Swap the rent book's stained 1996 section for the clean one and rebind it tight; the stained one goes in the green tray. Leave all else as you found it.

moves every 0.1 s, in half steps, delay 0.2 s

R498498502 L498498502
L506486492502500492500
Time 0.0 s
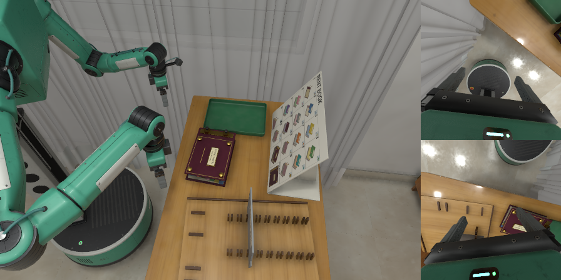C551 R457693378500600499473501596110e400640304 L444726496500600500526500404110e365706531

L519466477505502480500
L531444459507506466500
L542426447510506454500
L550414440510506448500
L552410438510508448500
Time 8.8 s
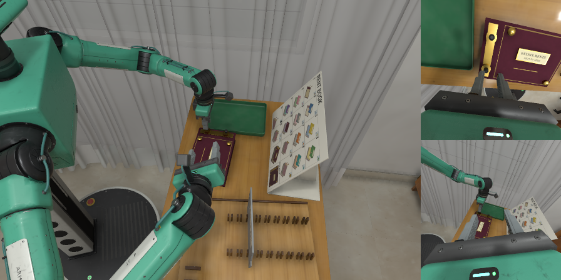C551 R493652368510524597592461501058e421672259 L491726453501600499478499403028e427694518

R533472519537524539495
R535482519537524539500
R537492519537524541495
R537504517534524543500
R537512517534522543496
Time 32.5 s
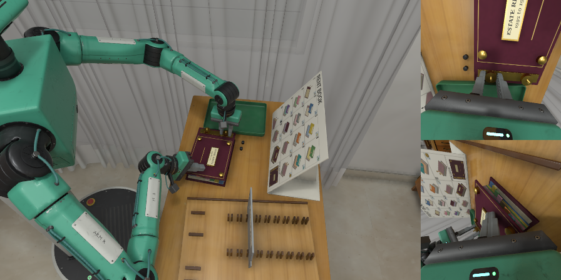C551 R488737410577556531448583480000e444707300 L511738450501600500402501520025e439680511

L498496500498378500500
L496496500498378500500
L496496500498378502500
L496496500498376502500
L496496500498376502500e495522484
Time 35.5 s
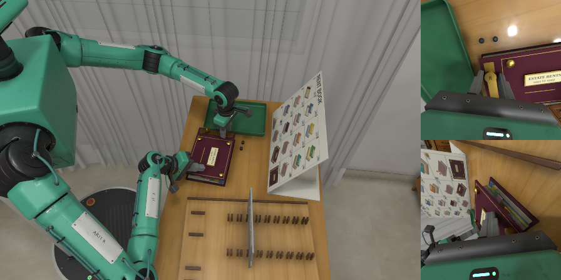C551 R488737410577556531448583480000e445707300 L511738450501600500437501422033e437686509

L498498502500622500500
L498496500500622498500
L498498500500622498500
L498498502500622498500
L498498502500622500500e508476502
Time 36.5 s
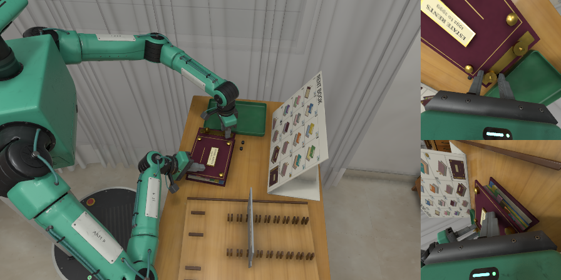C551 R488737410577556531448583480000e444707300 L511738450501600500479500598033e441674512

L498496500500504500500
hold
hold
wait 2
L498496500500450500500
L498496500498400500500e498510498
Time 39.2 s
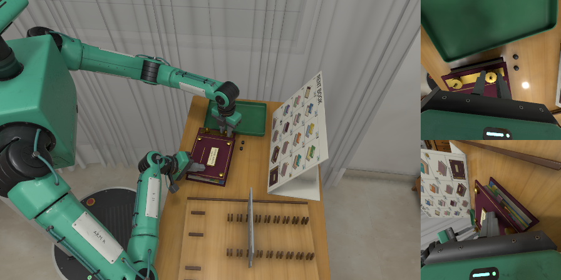C551 R488737410577556531448583480000e445707300 L511737451501600500586500449023e434696502

L498496498498378500500
L498496498498394498510
L498498498498478498500e498502496
L496500500500568500500
L498498504500612500500
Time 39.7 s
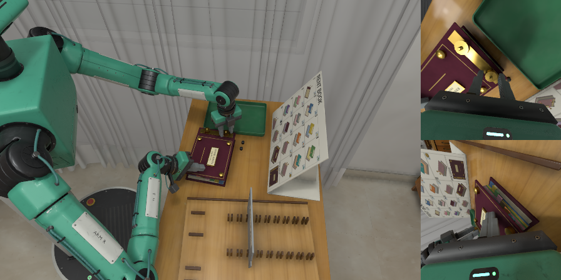C551 R488737410577556531448583480000e445708300 L511737450501600500590499544033e432704495

L498500502500622500500e513468528
L498498502500622500500
L498498502500622500500
L498498500500622500500
L498498500500622500500e511466520
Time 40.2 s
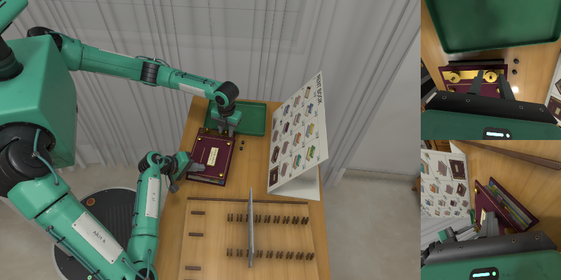C551 R488737410577556531448583480000e445707300 L511737450501600500585499447033e434697502

L498498500500622500500
L498496502500622500500
L498498502500622500500
L498498502500622500500
L498498500500622500500e510468512
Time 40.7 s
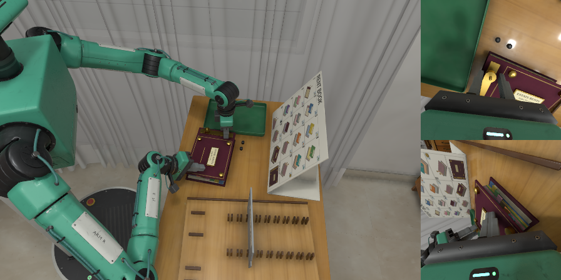C551 R488737410577556531448583480000e445707300 L511737450501600500488500401033e436690507

L498498502500622498500
L498498502500622498500
L498498500500622500500
L498496500500622500500
L498498502500622500500
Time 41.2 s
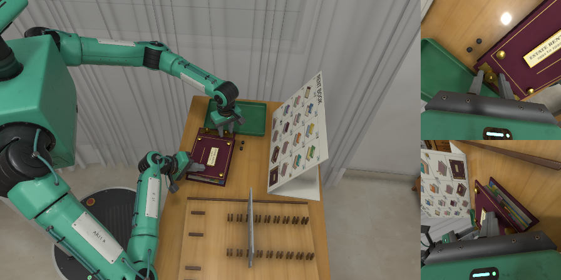C551 R488737410577556531448583480000e445707300 L510737450501600500405501467033e438683510

L498498502500622498500e508476504
L498498500500622498500
L498498500500622498500
L498498502500622500500
L498498502502624500500
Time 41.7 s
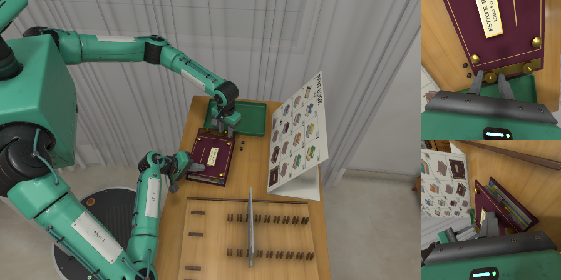C551 R488737410577556531448583480000e444707300 L511737450501600499430501571033e440677512

L498498500500616498467e508480500
L498498500500574498500
hold
L498496502500504500500
hold
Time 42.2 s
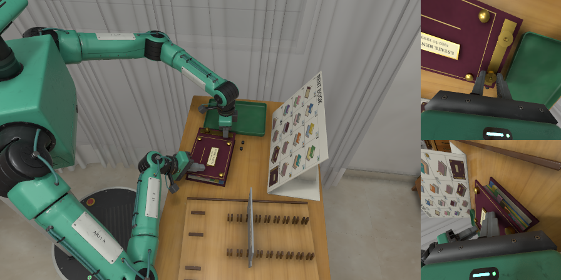C551 R488737410577556531448583480000e445707300 L511737450501600499511500599025e441673513

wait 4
L500494502
hold
hold
L498494502500450500500
L498494502500400500500
L498494502500378500500
L498494502498378500500
L498494502498376500500e498514494
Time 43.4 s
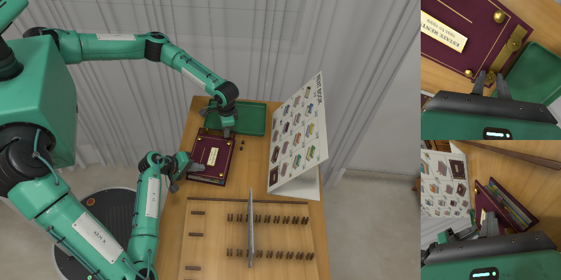C551 R488737410577556531448583480000e444707300 L511737450501600500476501597025e441674512

L498494502498376500500
L498494502498378500500
L498494502498378500500
L498494502498376502500
L498494502500378502500e498516490
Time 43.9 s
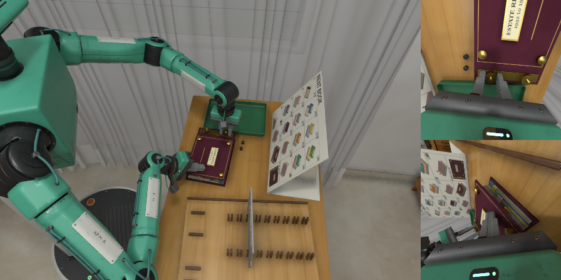C551 R488737410577556531448583480000e444707300 L511737450501600500402501521025e439679511

L498494502500378502500
L498494502500378502500
L498494500500378502500
L496494500498378502500
L496494500498378500500e495522486
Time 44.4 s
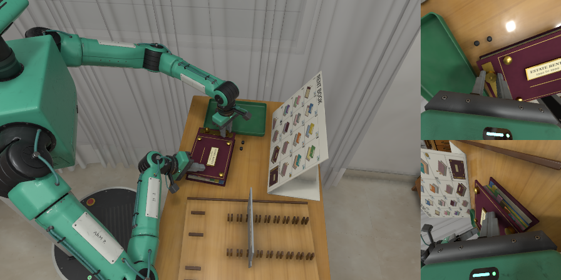C551 R488737410577556531448583480000e445708300 L511737450501600500439500421025e438685509

L496494500498376500500
L496494498498376500500
L498494498498378500500
L498494498498378500500e495524478
L498494498498378500500
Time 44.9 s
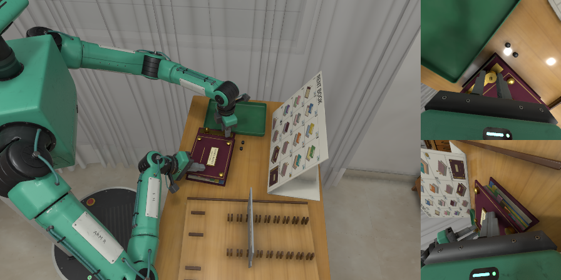C551 R488737410577556531448583480000e445707300 L511737451501600500546500411025e435693505

L498494498498378500500
L498494496498378500500
L498494496498378500500e491526470
L498494498498394500510
L498494498498476500509
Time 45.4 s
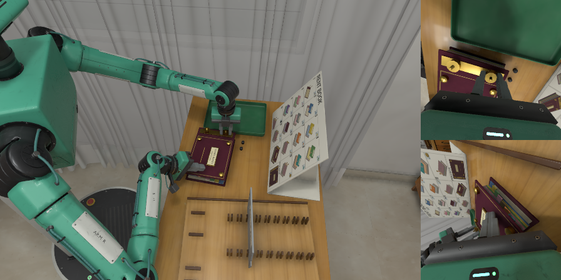C551 R488737410577556531448583480000e445707300 L511737451501600500600499503025e433700499

L498494498500568498500
L498498502500614498500e513468530
L498500500500622500500
L498498502500622500500
L498498500500624500500
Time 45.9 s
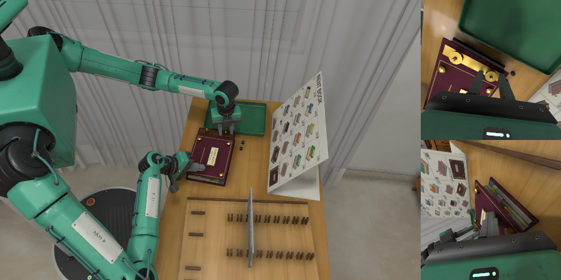C551 R488737410577556531448583480000e444707300 L511737450501600500600499500034e433700499

L498498502500622500500e511468522
L498498500500622500500
L498498500500622500500
L498498502500622500500
L498498502500622498500e509468516
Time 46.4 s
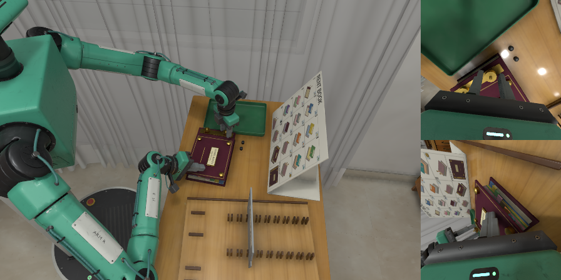C551 R488737410577556531448583480000e445708300 L511737450501600500543499410034e436692505

L496498500500622498500
L498496500500622500500
L498498502500622500500
L498498502500622500500
L498498500500622498500e508476506
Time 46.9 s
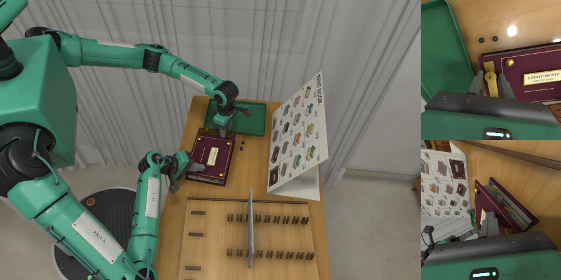C551 R488737410577556531448583480000e445707300 L511737450501600499437500422034e438685509

L498498500500622498500
L498498502502620498500
L498498502502622498500
L498498500500622500500e508476502
L498498500500624500500
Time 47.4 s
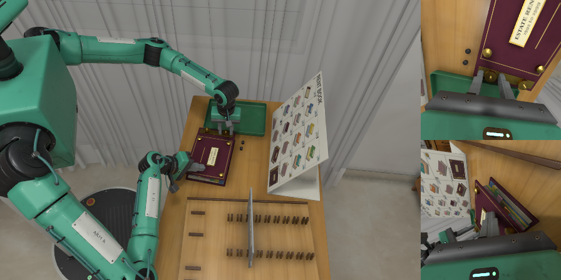C551 R488737410577556531448583480000e445707300 L511737451501600500402501522034e439679511

L500496502500624500500
L498498502500622498500
L498498500500622498500
L498498500500622498500e506482500
L498498500500614500467
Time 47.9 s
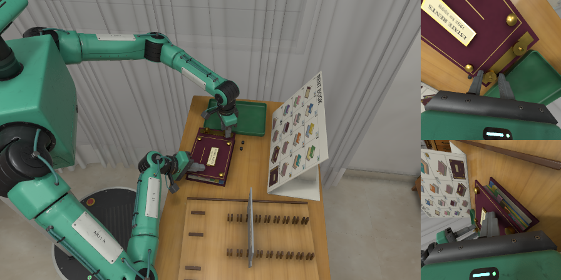C551 R488737410577556531448583480000e445707300 L511737451501600499478501598034e441674513

L498496502500572500500
L498498500500526500500
hold
hold
hold
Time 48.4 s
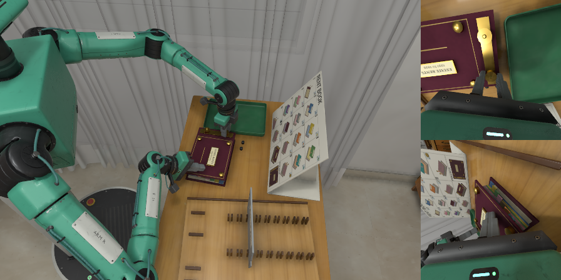C551 R488737410577556531448583480000e445708300 L511737450501600499552500585025e441671513

hold
hold
L498500500
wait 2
L498500500500450500500
L498500500500400500500
L498500500500380500500e498514494
L498500500500378500500
L498500500500376500500
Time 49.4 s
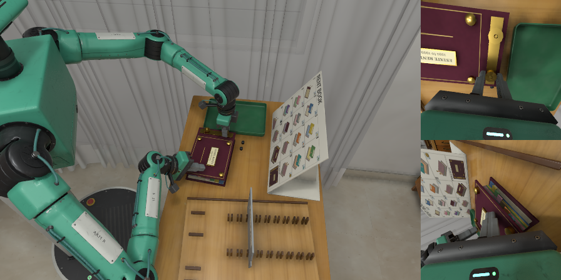C551 R488737410577556531448583480000e445707300 L511737451501600499520500598025e441672513

L498500500498376502500
L498500500498378502500e496518494
L498500500498378500500
L498500498500376500500
L498500498500376500500
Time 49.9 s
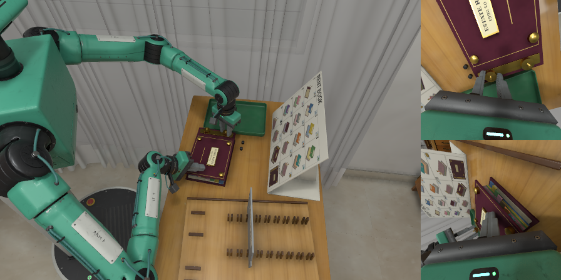C551 R488737410577556531448583480000e444707300 L511737451501600499420501561025e440677512

L498500498498378500500e496520492
L498500498498378500500
L498500498498378500500
L498500498498378500500
L498500498498378500500
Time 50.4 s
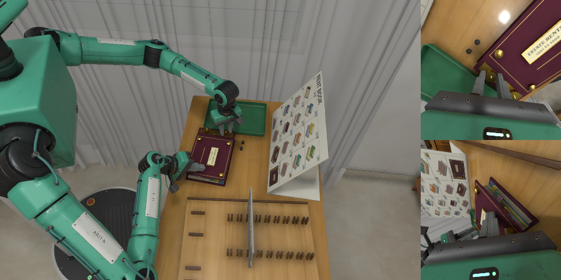C551 R488737410577556531448583480000e445708300 L511737451501600500411501454025e439682510

L498500498498376500500e495524486
L498500498498378500500
L498500498498378500500
L498500498496378500500
L498500498496378500500e491528482
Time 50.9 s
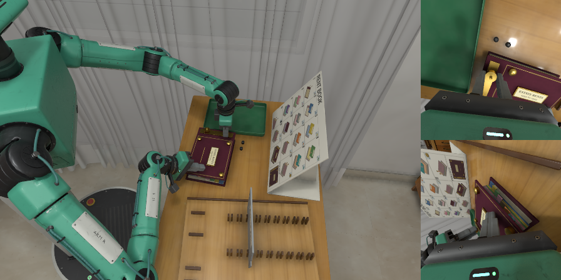C551 R488737410577556531448583480000e445708300 L511736451501600500503500400025e437689507

L498500498498378500500
L498500498498378500500
L498500498498378500500
L498500500498380500500e491528476
L498500498498378500500
